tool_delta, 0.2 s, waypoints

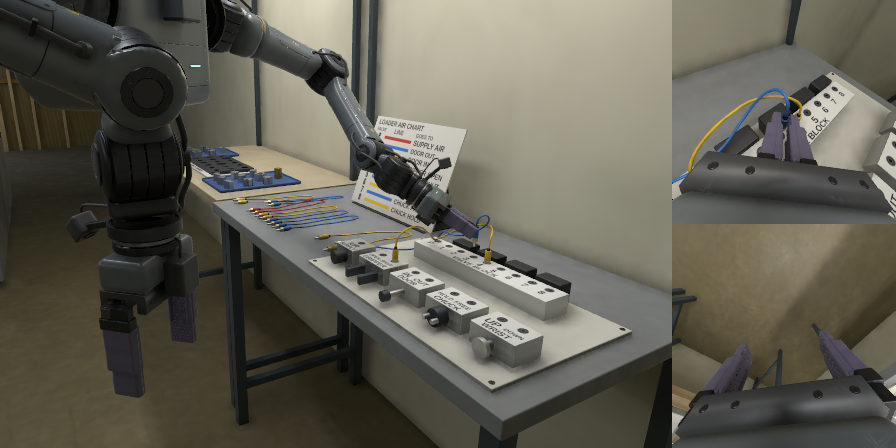R -185 298 477, 0 100 0, 23 0 97, 94. L 300 346 1066, 81 51 -29, -33 0 -94, 11. Base. Camera 456, 0 30 95, 100 -1 0

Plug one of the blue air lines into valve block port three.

R499500500500500500500 L491502507500500500489 B500500500
